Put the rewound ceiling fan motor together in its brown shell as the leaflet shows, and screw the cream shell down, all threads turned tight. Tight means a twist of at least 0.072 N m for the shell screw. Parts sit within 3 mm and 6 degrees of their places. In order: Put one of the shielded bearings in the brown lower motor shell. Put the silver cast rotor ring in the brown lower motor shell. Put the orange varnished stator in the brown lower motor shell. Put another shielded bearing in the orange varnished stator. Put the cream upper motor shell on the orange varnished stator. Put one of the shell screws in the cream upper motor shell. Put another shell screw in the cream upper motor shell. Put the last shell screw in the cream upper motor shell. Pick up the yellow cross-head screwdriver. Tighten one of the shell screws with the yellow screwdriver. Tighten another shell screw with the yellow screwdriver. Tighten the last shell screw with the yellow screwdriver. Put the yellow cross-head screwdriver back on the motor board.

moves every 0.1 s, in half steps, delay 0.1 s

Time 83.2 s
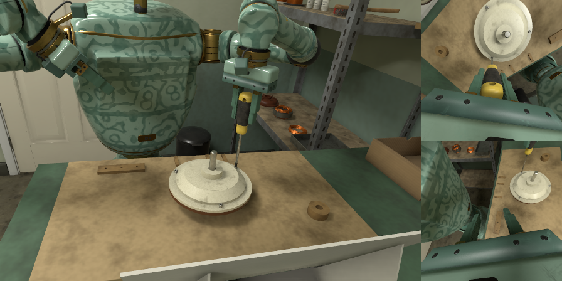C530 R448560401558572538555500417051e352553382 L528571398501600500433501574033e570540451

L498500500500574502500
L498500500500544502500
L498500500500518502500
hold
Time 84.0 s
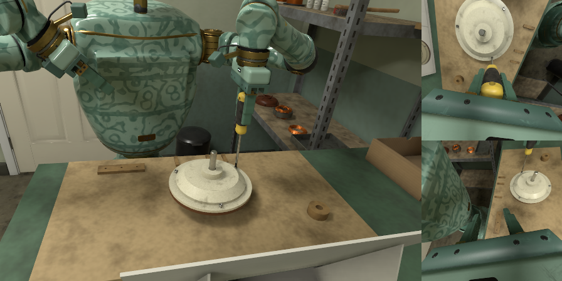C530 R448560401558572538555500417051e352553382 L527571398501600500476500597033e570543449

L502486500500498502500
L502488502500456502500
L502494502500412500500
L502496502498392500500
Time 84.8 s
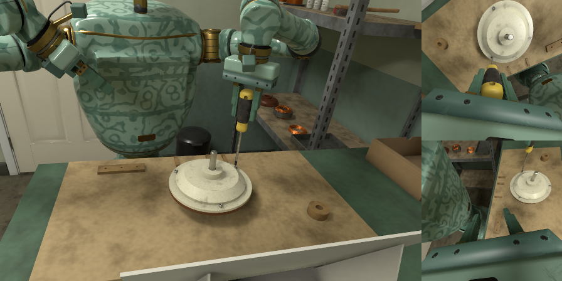C530 R448560401558572538555500417051e352553382 L528569398500600500406500535033e571532454

L501498504500388500500
L499498504500388498500
L499498504500390498500
L500498502500390500500
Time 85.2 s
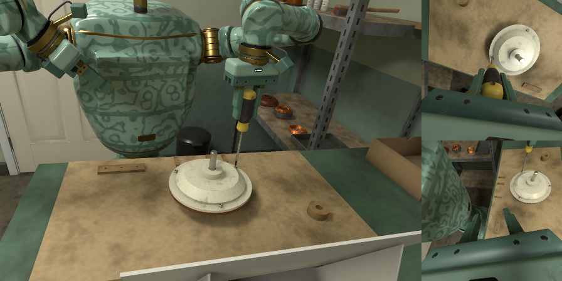C530 R448560401558572538555500417051e352553382 L528569398500600500413500451033e570523457

L500498502500388500500e485456514
L498496502500388500500
L498496502500388498500
L498498502500390498500e476456510
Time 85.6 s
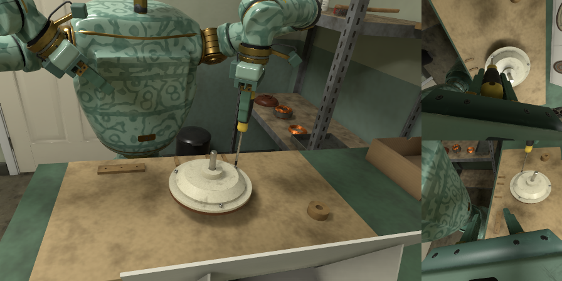C530 R448560401558572538555500417051e352553382 L528569399500600500491500400033e565512460

L500498502500390500500
L500498502500390500500e486476508
L498498502498388500500e496492501
L498498502500390500500e498496500
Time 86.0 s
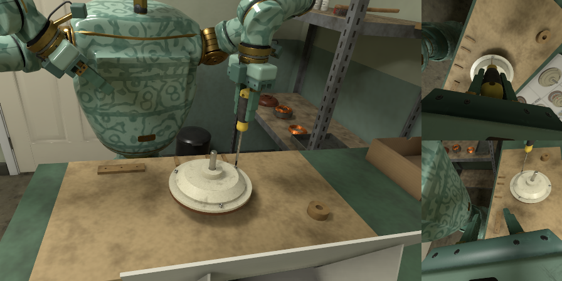C530 R448560401558572538555500417051e352553381 L528569399500600500561500421033e562506462

L498498500500390500500e498500498
L498498498500388498500e498500498
L500498500500388500500e499502496
L500498500500388500500e500500500
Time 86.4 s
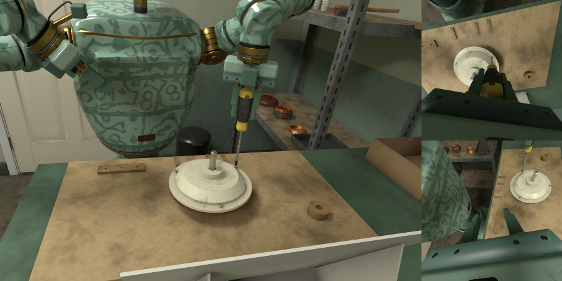C530 R448560400558572538555500417051e352553382 L527569398500600500600500495033e562506461

L500500500500388500500e500502498
L498498500500390500500e500502498
L500498500498388500500e502502500
L500498500498388498500e498498500
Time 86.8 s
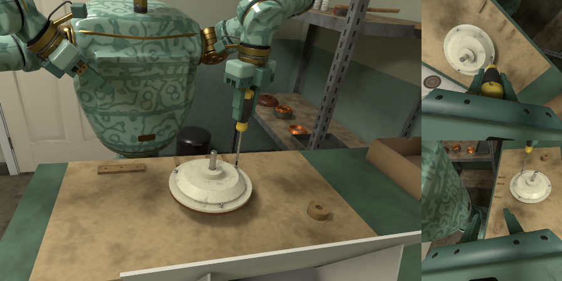C530 R448560400558572538555500417051e352553382 L527569398499600500570500572033e562506461

L500498500500388500500e491488503
L502498500500388500500
L502500502500394498500
L500504502500420498500
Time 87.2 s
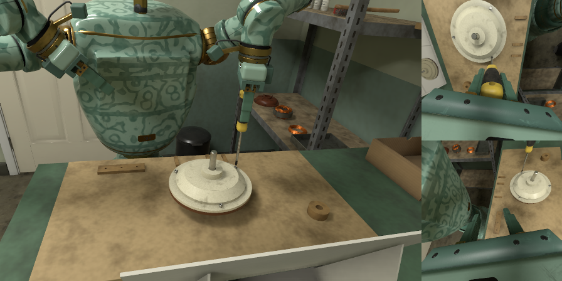C530 R448560400558572538555500417051e352553382 L528569398499600500490500600033e559503462

L500508502498454500500
L502508500498492500500
L502506502500530500500
L500504502502570500500
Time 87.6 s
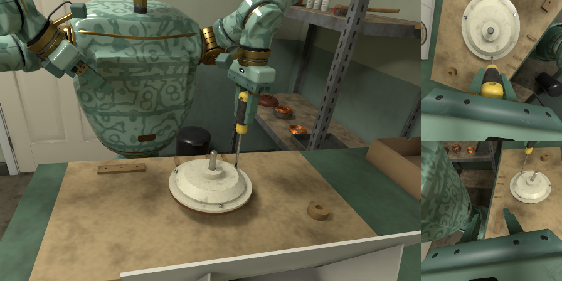C530 R448560400558572538555500417051e352553382 L528571398500600499454500589033e556499462

L498504502502602500500
L500504502502614500500
L500502502500618502500
L500502502500620502500
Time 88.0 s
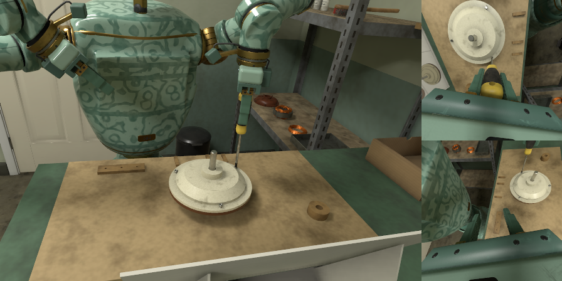C530 R448560400558572538555500417051e352553382 L527571398500600500520500598033e562507461

L500502502500618500500
L498502502500618500500
L500502502500618500500
L500502502500620502500
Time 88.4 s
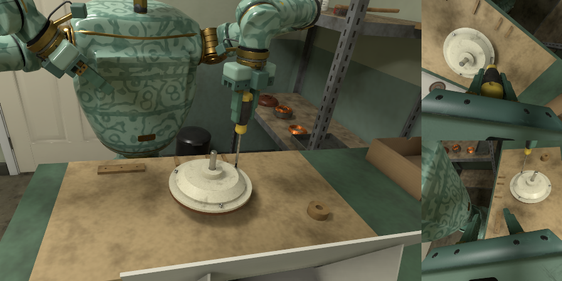C530 R448560401558572538555500417051e352553382 L527571398500600500589500545033e567516459

L500502502500618502500
L500502502500616502500e511534494
L500502502500618502500
L500502502500618502500
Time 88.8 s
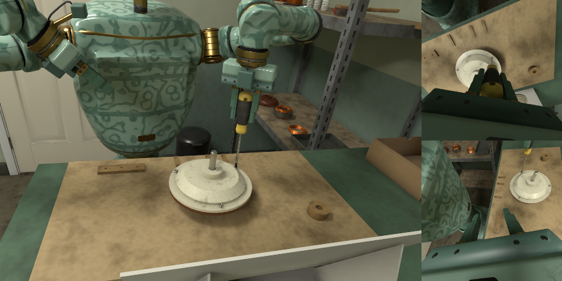C530 R448560401558572538555500417051e352553381 L528571399500600500586500448033e570526456

L500502502500620502500
L500502502500618502500
L500502500500618502500
L500502500502618502500
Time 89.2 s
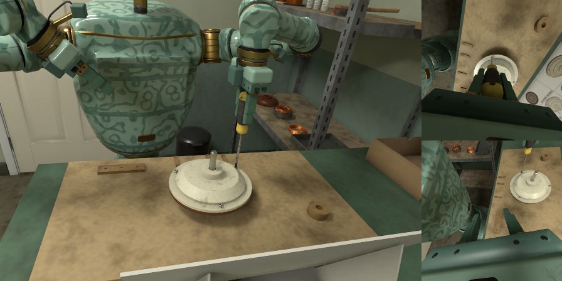C530 R448560400558572538555500417051e352553381 L528571399500600500523499403033e571532454

L500502500500618502500
L500502500500618502500e501520496
L500502500500618502500e500504500
L498502500500616502500e500502500
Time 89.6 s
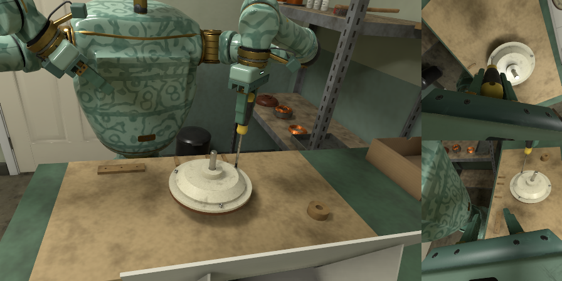C530 R449560401558572538555500417051e352553382 L528571399500600500429500429033e571539452

L498502500502616500500e498500498
L498502500502616500500e498498498
L500502500500614502500e500506498
L500502500500594502500e500506498
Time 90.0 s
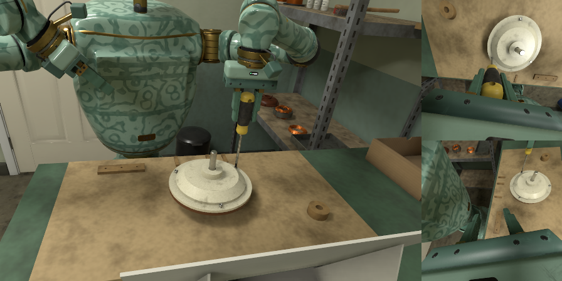C530 R448560401558572538555500417051e352553382 L528571398500600500401500511033e571539452

L498502500500570502500
L498502500500538500500e500502500
L500502502500512500500
L500502502
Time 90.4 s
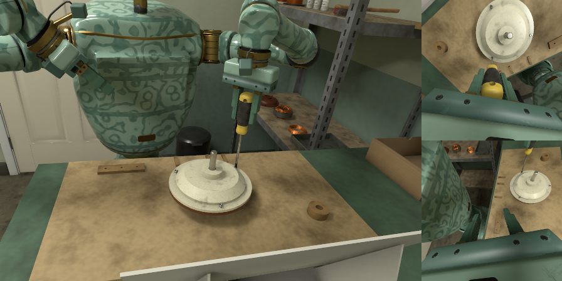C530 R448560401558572538555500417051e352553381 L528571398500600500414500551033e571539452

hold
L500500500
L500494500500502500500
L500486500500498500500
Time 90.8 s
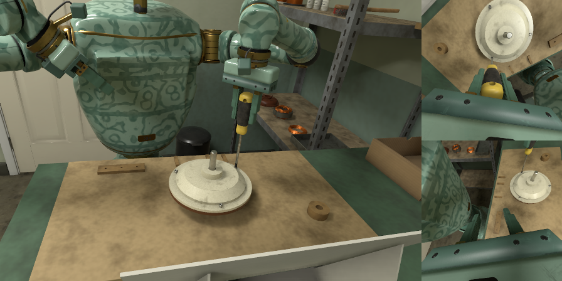C530 R448560400558572538555500417051e352553382 L528571398500600500415500552033e571539452

L500488502500454500500
L499494504500408500500
L502496502500388500500
L502498502500386500500
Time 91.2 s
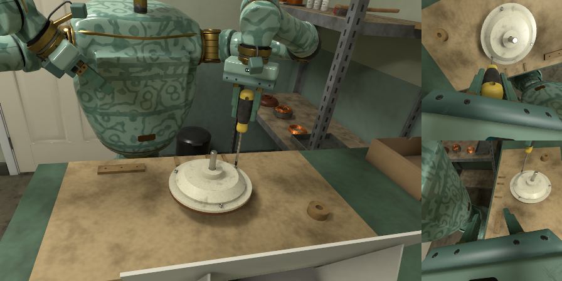C530 R448560400558572538555500417051e352553382 L528569398500600500400500509033e571531454

L500498502498384500500
L499498504498386500500
L499498504500386500500
L500498502500384500500
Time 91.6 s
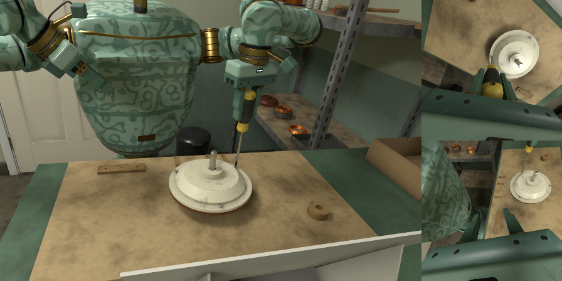C530 R448560401558572538555500417051e352553382 L528569399500600499430499429033e570523457

L498498502500386500500
L497498504500386500500
L499498504500386500500
L500498502500386500500
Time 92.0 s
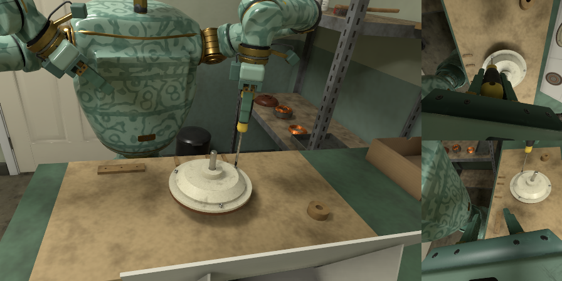C530 R448560400558572538555500417051e352553382 L528570399500600499501499400033e568516459

L498498502500384500500e472452507
L498496500500384498500
L498496500500386500500e486480501
L498498500500384500500e498500498
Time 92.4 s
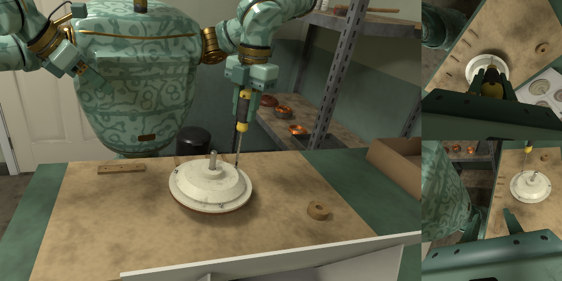C530 R448560401558572538555500417051e352553382 L528569399500600500578500437033e562506462

L500500500500386500500e502504498
L500498500500386500500e500500500
L498498500500386500500e500502498
L498498500500386500500e500500500
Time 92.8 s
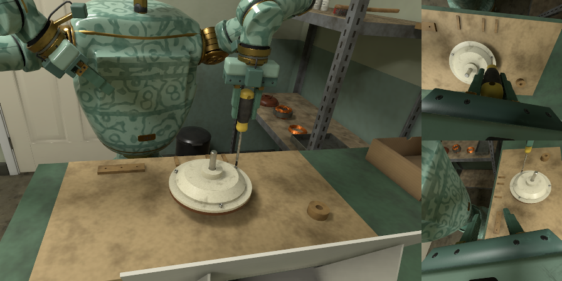C530 R448560400558572538555500417051e352553382 L528569398500600500598500521033e562506461

L500500500500384500500e500500500
L500500500498390500500e500500500
L500504500498418498500e502504498
L500508502500452500500e505508497
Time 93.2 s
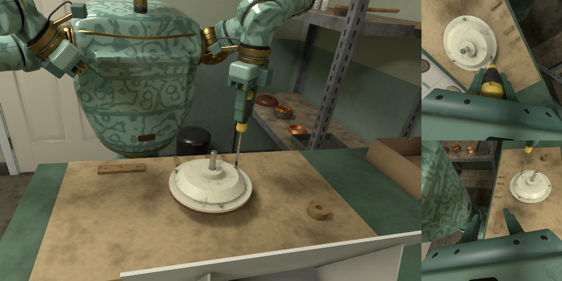C530 R448560400558572538555500417051e352553382 L527570398500600500541501591033e562506461

L500508502500492500500e507512497
L500506502500530500500
L500504502500570500500
L500502502500602500500
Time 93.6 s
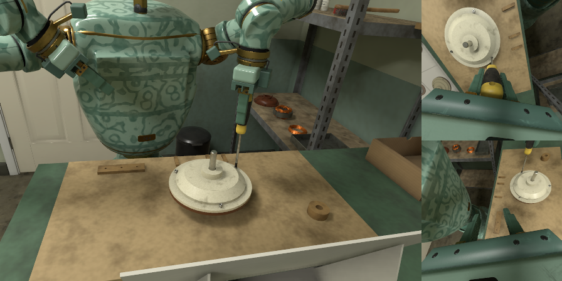C530 R448560401558572538555500417051e352553381 L527571398500600499538501592033e563508460

L500502502500616500500
L500502502500618502500
L502502502500620502500
L500502502500618502500
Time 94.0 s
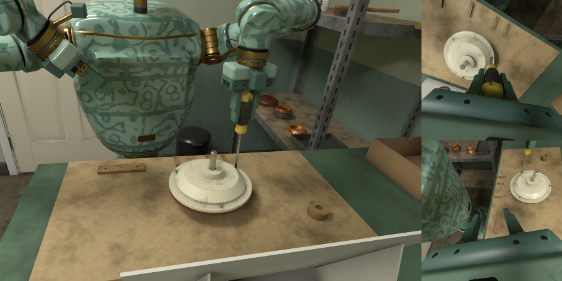C530 R448560400558572538555500417051e352553381 L527571399500600500597500524033e568519458

L500502502500618500500
L500502502500620500500
L502502500500620502500
L502502500500620502500
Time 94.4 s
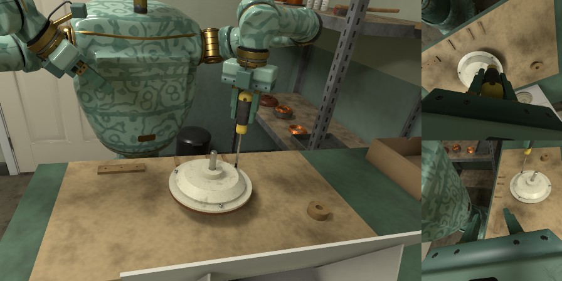C530 R448560400558572538555500417051e352553381 L528571399500600500586500448033e570526456

L500502500500618502500
L500502500500618502500
L500502500500618502500
L500502502500618502500
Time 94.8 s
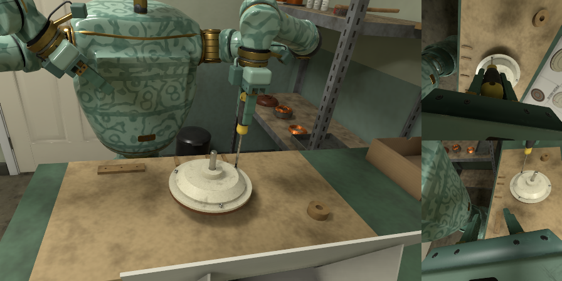C530 R448560400558572538555500417051e352553381 L528571399500600500501500400033e571536453

L498502500500618502500e499518494
L498502500500618502500e500504500
L498502500500618502500e502508500
L498502500500618502500e500508498
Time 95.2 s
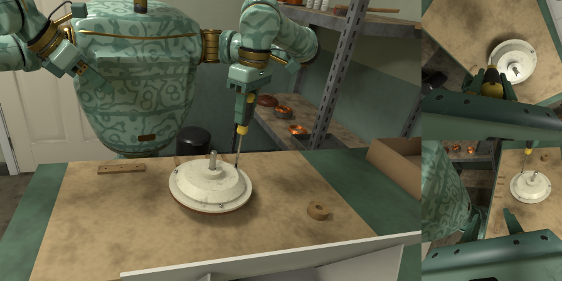C530 R448560401558572538555500417051e352553382 L528571398500600500422500437033e571539452

L498502500500616502500e500502500
L498502500500614502500e500502500
L498502500500608500500e500500500
L498500500500594500500
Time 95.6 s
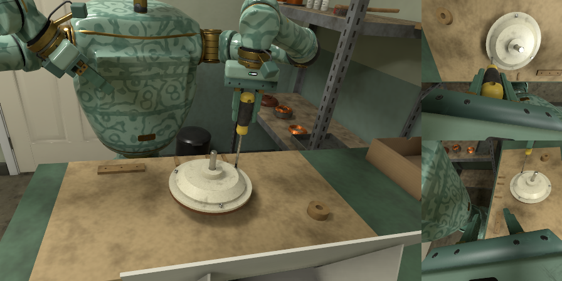C530 R448560401558572538555500417051e352553382 L528571398500600500402500520033e571539452

L500500500500554502500e500506498
L500500502500518502500
hold
hold
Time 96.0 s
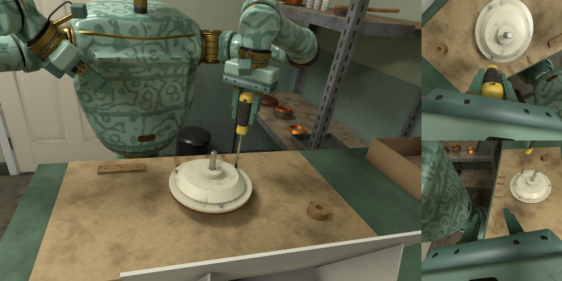C530 R448560401558572538555500417051e352553381 L528571398500600500415500552033e571539452

L500494500500502500500
L500486500500498500500e497478504
L500488502500454500500e498462510
L499494504500408500500e500458514
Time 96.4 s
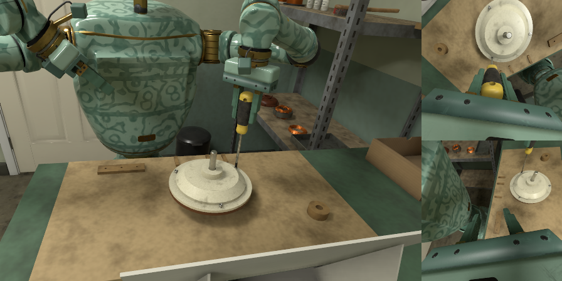C530 R449560400558572538555500417051e352553382 L528570398500600500412500547033e571535453

L502498502500390500500
L502498500500386500500
L500498502498386500500
L499496504498384498500
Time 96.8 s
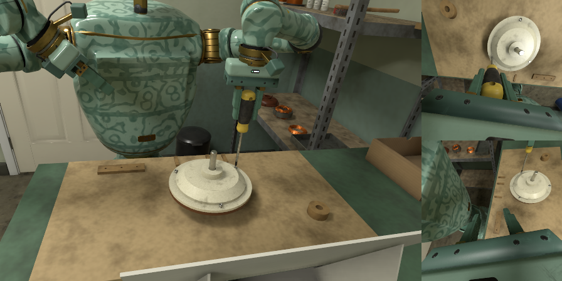C530 R448560400558572538555500417051e352553381 L528570398499600500406499466033e570526456

L499496504500384500500
L500498502500386500500
L500498502500386500500
L497498504500386500500
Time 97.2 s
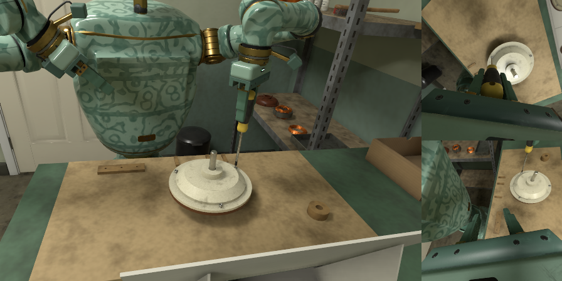C530 R448560400558572538555500417051e352553381 L528570398500600500457500410033e569519458

L497498504500386500500
L498498502500386500500
L500498500500386500500
L500498500500384500500
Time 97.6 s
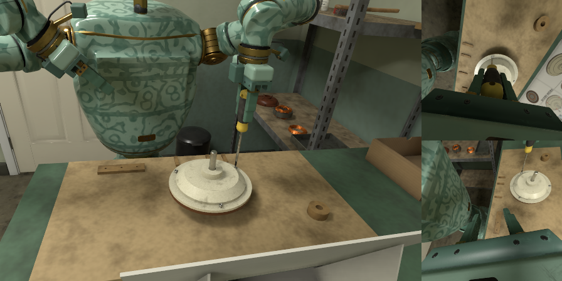C530 R448560401558572538555500417051e352553381 L528570399500600500543500410033e565511461

L498498502500384500500e487482502
L498498502500384498500e496494499
L500498500500384500500e500500500
L498498500500386500500e500502498
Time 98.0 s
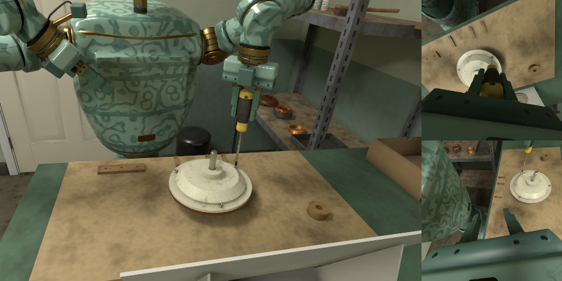C530 R448560400558572538555500417051e352553382 L528570399500600500597500477033e562506461

L498498500500386500500e500502498
L500498500500384500500e500502498
L500498500500384500500e500502498
L500500500500390500500e500502498
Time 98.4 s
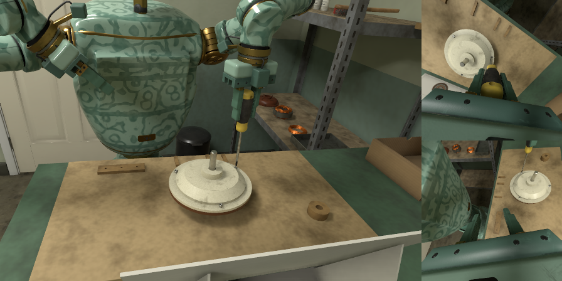C530 R448560400558572538555500417051e352553381 L527569398500600500580500560033e562506461

L500504500498418500500
L500508500498452498500
L500508502500494498500
L500508502500530500500
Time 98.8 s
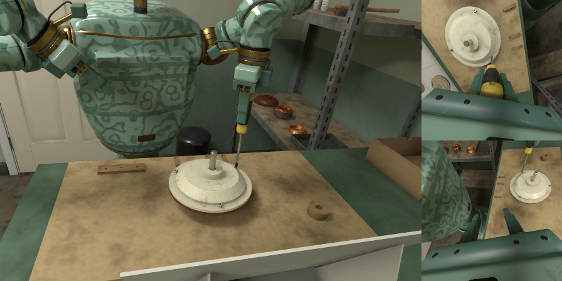C530 R448560401558572538555500417051e352553381 L528571398500600500529500596033e561505461

L502506502500570500500
L500504502500602500500
L500504502500614500500
L500504500500618502500
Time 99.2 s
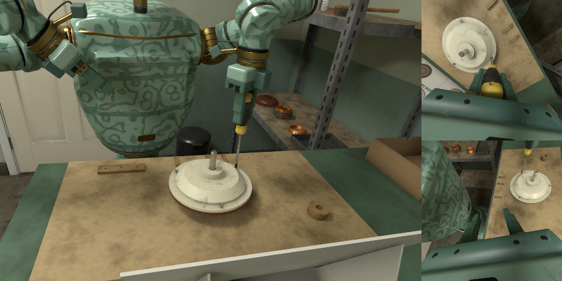C530 R448560401558572538555500417051e352553382 L527571398500600500577500564033e565512459

L502504500500620502500
L502504502500618502500
L500504502500618502500
L500504500500618502500
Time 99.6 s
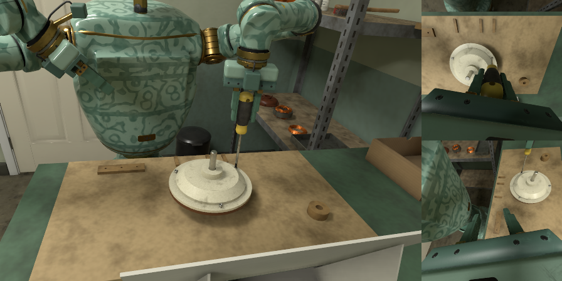C530 R448560401558572538555500417051e352553382 L528571399500600500598500479033e569522457

L500504500500618502500
L500504502500620502500
L500502502500620502500
L500502500500618502500
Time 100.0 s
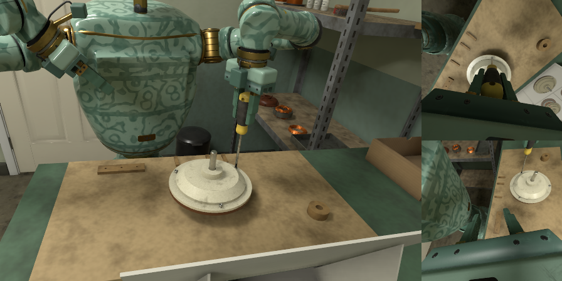C530 R448560400558572538555500417051e352553382 L528571399501600500545500411033e571530455

L500502500500618502500
L500502500500618502500
L500502500500620502500
L500502500500618502500e501520496
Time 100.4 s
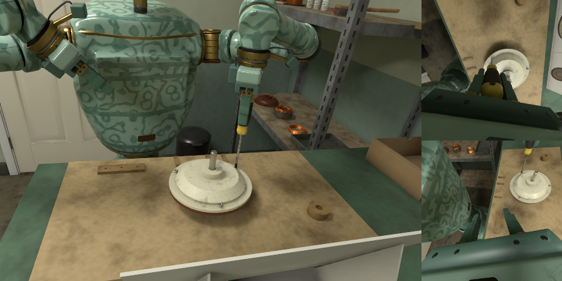C530 R448560400558572538555500417051e352553381 L528571398501600500468501405033e571537452

L500502500500616502500e502508500
L498502500500618502500e502508500
L498502500500618502500e500502500
L498502500500614502500e502500502
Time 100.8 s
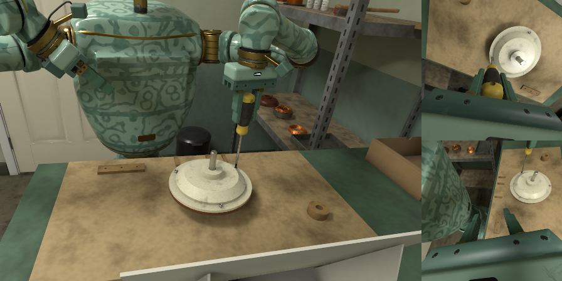C530 R448560400558572538555500417051e352553382 L528571398500600500403500477033e571539452

L498502500500606502500e500502500
L498502500500592500500
L498502500500556500500e500508498
hold
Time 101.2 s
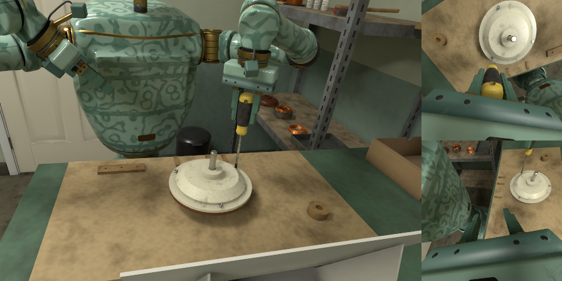C530 R448560400558572538555500417051e352553382 L528571398500600500413500549033e571540451

L500502500500502502500
hold
hold
L500494502500502500500
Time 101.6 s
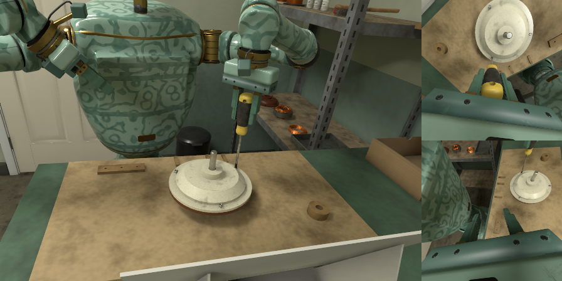C530 R448560401558572538555500417051e352553381 L528571398500600500415500552033e571540451

L500488502500498500500e499482504
L500488502500454500500e500460512
L500494502500406500500
L502496502498388500500
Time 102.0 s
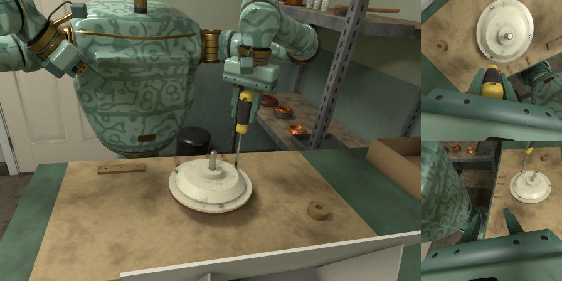C530 R448560401558572538555500417051e352553382 L528570398500600500405500530033e571533453

L502498502498386500500
L500498502500386500500
L500498502500386500500
L500498502500386500500
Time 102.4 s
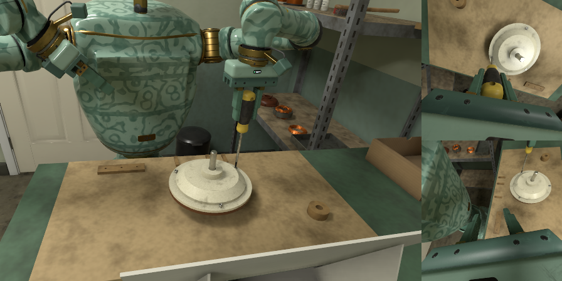C530 R448560401558572538555500417051e352553382 L528570398500600500411499455033e570526456

L500498502500384500500
L500498502500386498500
L497498504500386498500
L497496504500384500500
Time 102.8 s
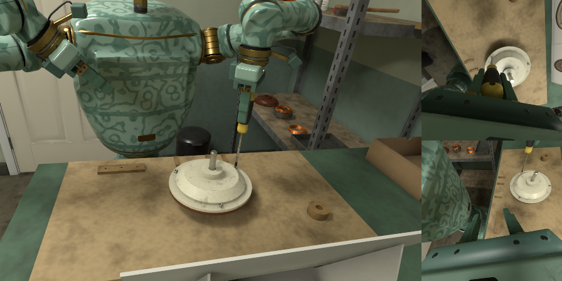C530 R448560400558572538555500417051e352553382 L528570398500600500489500401033e567515459

L500496502500386500500
L500498500500386500500
L498498500500386500500
L498498502500386500500e487480504
